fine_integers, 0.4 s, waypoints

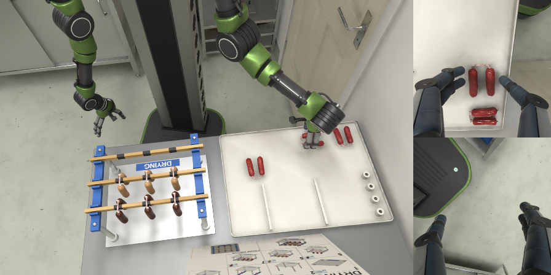R 146 -272 588, 14 -10 -99, 81 -57 17, 126, tips 0 -75 146, 12 74 147, -12 74 147. L 233 591 824, 0 0 -100, -99 -12 0, 60, tips 0 39 146, 12 -38 147, -12 -38 146. Base. Camera 845 383 1820, -48 -13 -87, -16 98 -6
14557,-27221,58793,26517,13778,1198,12610,0,-7494,14555,1152,7370,14671,-1151,7370,14671,23338,59059,82361,-23450,20883,32,6020,0,3925,14562,1152,-3842,14697,-1151,-3767,14635,0,0,0

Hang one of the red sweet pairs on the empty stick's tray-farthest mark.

14564,-27211,58794,26523,13781,1200,12610,0,-7483,14560,1151,7360,14675,-1152,7360,14675,23399,59153,80323,-22945,21456,34,6002,0,3892,14567,1152,-3851,14695,-1152,-3757,14641,1,10,0
